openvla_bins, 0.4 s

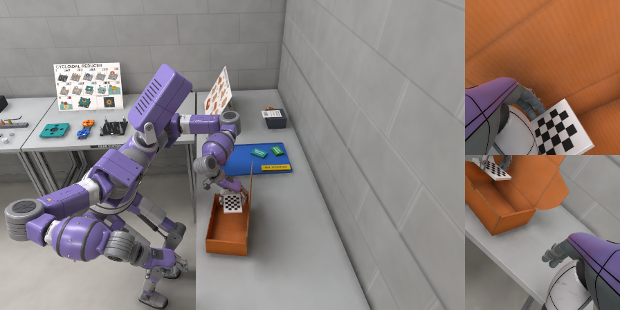R -216 380 1031, 0 78 62, 97 -16 21, 96, tips 15 -12 123, 24 106 124, 6 106 126, -10 40 66. L 0 195 1320, -1 78 62, -100 4 -6, 70, tips 15 -4 124, 24 -89 125, 6 -89 125, -10 -43 55. Base. Camera 1093, 0 -78 -62

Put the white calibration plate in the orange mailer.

128 128 128 128 128 128 255 128 128 128 128 128 128 128 128 128 128 128 128 118 168 91 128 149 144 147 128 128 128 128 128 128 128 128 128 128 128 128 128 128 128
